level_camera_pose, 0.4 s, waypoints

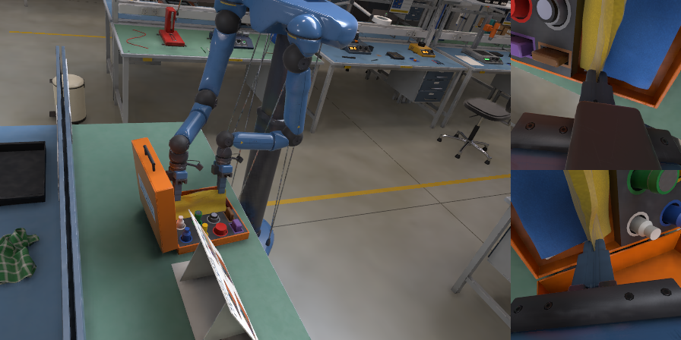R -125 1075 1293, 7 95 -30, 44 -30 -85, 2. L 51 1076 1383, 7 95 -31, -44 31 85, 2. Base. Camera 1978, 11 56 82, 98 -18 0
R469769573507595470544470415002 L513769596507595469456531585002 B500500500

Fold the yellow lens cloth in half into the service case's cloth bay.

R466774579512592462542460418001 L510774602511592462458539582000
